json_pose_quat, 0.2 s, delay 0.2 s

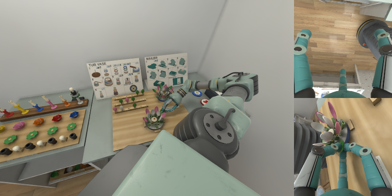R 257 -478 69, 29 77 -57, -8 -57 -82, 3, tips 0 -12 146, 7 4 145, -7 4 145. L 554 333 340, 0 0 -100, 0 -100 0, 142, tips 0 82 147, 71 -41 147, -71 -41 147. Base. Head -51 45. Camera 76 -65 615, 45 -55 -70, -77 -63 0
{"right": {"position": [0.257, -0.478, 0.069], "rotation": [0.453, -0.879, 0.100, -0.111], "gripper": 0.003, "thumb": [0.000, -0.012, 0.146], "index": [0.007, 0.004, 0.145], "middle": [-0.007, 0.004, 0.145]}, "left": {"position": [0.554, 0.333, 0.340], "rotation": [0.000, 1.000, 0.001, -0.001], "gripper": 0.142, "thumb": [0.000, 0.082, 0.147], "index": [0.071, -0.041, 0.147], "middle": [-0.071, -0.041, 0.147]}, "base": [0.000, 0.000, 0.000], "head": [-0.887, 0.777]}

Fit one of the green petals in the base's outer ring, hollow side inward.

{"right": {"position": [0.257, -0.474, 0.067], "gripper": 0.000, "thumb": [0.000, -0.003, 0.142], "index": [0.003, -0.002, 0.142], "middle": [-0.004, -0.001, 0.142]}, "left": {"rotation": [0.001, 1.000, 0.001, 0.000]}}
